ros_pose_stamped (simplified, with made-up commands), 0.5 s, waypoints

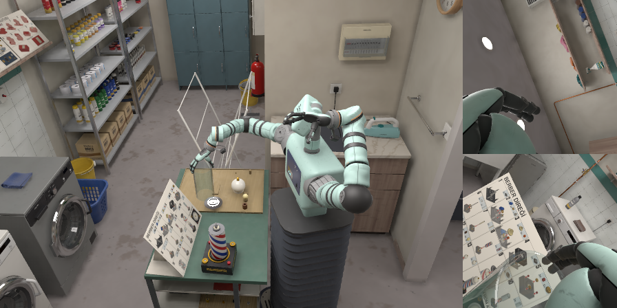R 457 -263 1229, 0 0 -100, 98 18 0, 81, tips 12 -14 101, 19 94 101, 3 94 104. L 155 256 1711, 81 55 -21, -58 69 -44, 81, tips 13 10 103, 18 -89 104, 3 -90 105. Base. Camera 511 1226 2340, -11 -81 -57, -98 18 -6
right_pose: {position: {x: 0.4568, y: -0.2630, z: 1.2295}, orientation: {x: 0.640, y: 0.769, z: -0.001, w: 0.003}}
right_gripper: {position: 0.0806}
right_thumb: {thumb_x: 0.0120, thumb_y: -0.0137, thumb_z: 0.1014}
right_index: {index_x: 0.0188, index_y: 0.0939, index_z: 0.1011}
right_middle: {middle_x: 0.0034, middle_y: 0.0936, middle_z: 0.1037}
left_pose: {position: {x: 0.1551, y: 0.2557, z: 1.7111}, orientation: {x: -0.394, y: 0.671, z: 0.038, w: 0.627}}
left_gripper: {position: 0.0806}
left_thumb: {thumb_x: 0.0128, thumb_y: 0.0104, thumb_z: 0.1033}
left_index: {index_x: 0.0178, index_y: -0.0891, index_z: 0.1042}
left_middle: {middle_x: 0.0034, middle_y: -0.0896, middle_z: 0.1052}
base: {forward: 0.0000, left: 0.0000, turn_left: 0.000}

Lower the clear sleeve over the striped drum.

right_pose: {position: {x: 0.4498, y: -0.1478, z: 1.2778}, orientation: {x: 0.554, y: 0.832, z: -0.003, w: 0.000}}
right_gripper: {position: 0.0797}
right_thumb: {thumb_x: 0.0120, thumb_y: 0.0043, thumb_z: 0.1044}
right_index: {index_x: 0.0174, index_y: 0.0758, index_z: 0.1059}
right_middle: {middle_x: 0.0041, middle_y: 0.0794, middle_z: 0.1052}
left_pose: {position: {x: 0.1555, y: 0.2563, z: 1.7110}, orientation: {x: -0.394, y: 0.671, z: 0.038, w: 0.627}}
left_thumb: {thumb_x: 0.0127, thumb_y: 0.0103, thumb_z: 0.1033}
left_index: {index_x: 0.0178, index_y: -0.0890, index_z: 0.1043}
base: {forward: 0.0000, left: -0.0001, turn_left: 0.000}
